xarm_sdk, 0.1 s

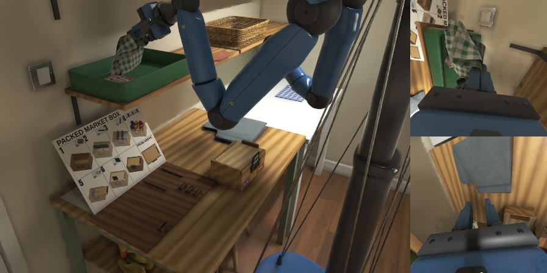R 467 -365 293, 40 1 -92, -92 0 -40, 30. L 616 211 609, 88 -1 -47, 47 0 88, 6. Base. Camera -99 975 815, 45 -75 -48, -86 -52 0
right.set_servo_cartesian([466.6, -364.8, 293.2, -156.4, 0.2, -89.6])
right.set_gripper_position(270)
left.set_servo_cartesian([616.5, 211.4, 608.5, 118.3, 0.0, 89.6])
left.set_gripper_position(58)
base.move(0.0, 0.0, 0.0)

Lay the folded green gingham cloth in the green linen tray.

right.set_servo_cartesian([462.6, -363.2, 295.7, -156.3, 0.2, -89.6])
left.set_servo_cartesian([611.3, 213.5, 610.8, 118.0, 0.1, 89.7])
base.move(20.7, -15.1, 0.0)
